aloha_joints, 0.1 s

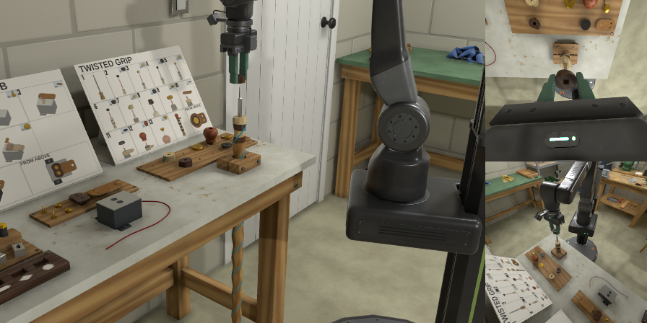R joints 6 21 85 0 75 13, 489 -109 256, 0 -1 -100, -32 -95 1, 37. Torso joints 422. Base. Camera 169 1306 600, 20 -91 -37, -98 -22 2
[0.098, 0.358, 1.483, -0.005, 1.301, 0.233, 0.33, 0.422, 0.000, 0.000, 0.000]

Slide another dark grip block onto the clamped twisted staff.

[0.088, 0.343, 1.507, -0.006, 1.291, 0.251, 0.24, 0.422, 0.000, 0.000, 0.000]
